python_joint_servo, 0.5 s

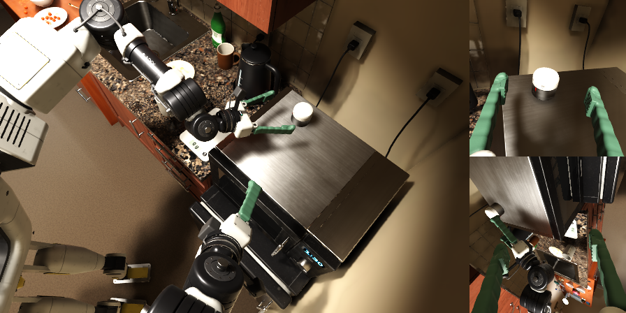R joints 118 4 -68 66 -73 10 20, 631 131 1311, 13 67 -74, -64 -51 -57, 124. L joints -52 130 61 104 -37 -62 -37, 767 453 1231, 89 37 -26, 38 -92 0, 119. Torso joints 526. Camera 628 -47 1912, 1 46 -89, 100 0 1
right.servo_j([2.066, 0.077, -1.180, 1.146, -1.275, 0.167, 0.341])
right.gripper.move(0.124)
left.servo_j([-0.913, 2.260, 1.058, 1.808, -0.638, -1.090, -0.648])
left.gripper.move(0.119)
torso.move(0.526)

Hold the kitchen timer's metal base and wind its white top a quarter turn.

right.servo_j([2.065, 0.077, -1.180, 1.147, -1.274, 0.166, 0.341])
left.servo_j([-0.878, 2.260, 1.148, 1.883, -0.924, -1.101, -0.447])
left.gripper.move(0.124)
